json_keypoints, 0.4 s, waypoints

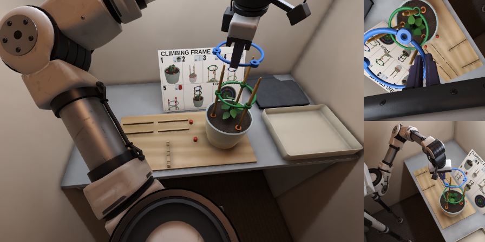R 608 -179 1229, 13 -7 -99, -87 47 -14, 6. Camera 246 -8 1462, 62 -6 -78, -10 -100 0
{"arm": {"points": [593.4, -171.3, 1348.0, 620.0, -185.6, 1231.1, 597.0, -173.1, 1227.3]}}

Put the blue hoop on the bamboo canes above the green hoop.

{"arm": {"points": [591.5, -181.7, 1346.3, 614.7, -194.0, 1228.8, 597.1, -184.2, 1226.1]}}
